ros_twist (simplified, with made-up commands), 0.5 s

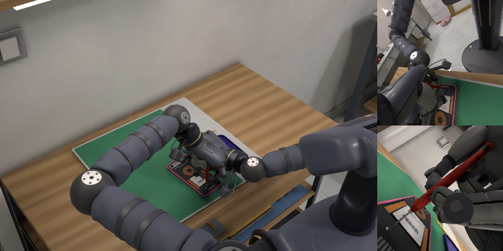R 608 68 836, 73 24 -64, 46 51 73, 0, tips 35 65 102, 20 42 63, 5 40 64, -10 38 59, -22 37 55. L 469 71 852, 5 3 -100, 52 85 5, 0, tips 18 -34 107, 19 -54 108, 7 -45 63, -10 -43 56, -22 -42 51. Base. Camera -283 470 1796, 69 -31 -66, -39 -92 2

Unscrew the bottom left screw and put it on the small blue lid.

right_twist: {linear: {x: 0.000, y: 0.000, z: 0.000}, angular: {x: 0.00, y: 0.00, z: 0.00}}
right_gripper: {position: 0.000}
right_thumb: {thumb_x: 0.000, thumb_y: 0.000, thumb_z: 0.000}
right_index: {index_x: 0.000, index_y: 0.000, index_z: 0.000}
right_middle: {middle_x: 0.000, middle_y: 0.000, middle_z: 0.000}
right_ring: {ring_x: 0.000, ring_y: 0.000, ring_z: 0.000}
right_little: {little_x: 0.000, little_y: 0.000, little_z: 0.000}
left_twist: {linear: {x: -0.001, y: -0.001, z: 0.008}, angular: {x: 0.00, y: 0.00, z: 0.00}}
left_gripper: {position: 0.000}
left_thumb: {thumb_x: 0.000, thumb_y: 0.000, thumb_z: 0.000}
left_index: {index_x: 0.000, index_y: 0.000, index_z: 0.000}
left_middle: {middle_x: 0.000, middle_y: 0.000, middle_z: 0.000}
left_ring: {ring_x: 0.000, ring_y: 0.000, ring_z: 0.000}
left_little: {little_x: 0.000, little_y: 0.000, little_z: 0.000}
cmd_vel: {linear: {x: 0.000, y: 0.000}, angular: {z: 0.000}}
